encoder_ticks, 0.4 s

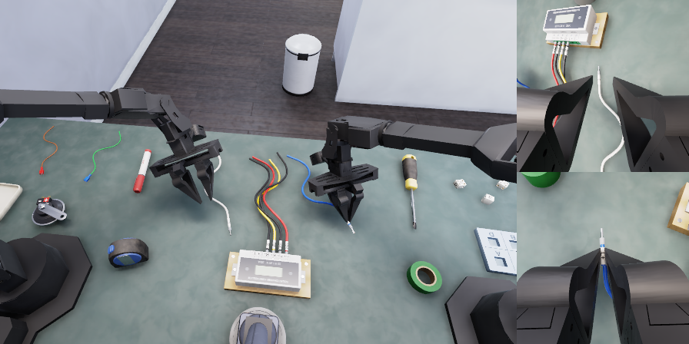R joints 48 29 91 14 92 18, 257 -174 46, -53 -22 -82, -43 90 4, 4. L joints 41 11 110 41 70 27, 247 141 96, -46 -42 -78, -18 91 -38, 24. Camera -69 -4 627, 59 6 -80, 10 -99 1
2596,2377,3082,2212,3100,2254,4,2514,2175,3301,2517,2847,2357,24

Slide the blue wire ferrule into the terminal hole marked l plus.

2643,2457,2917,2317,3111,2427,0,2514,2175,3301,2517,2847,2357,24
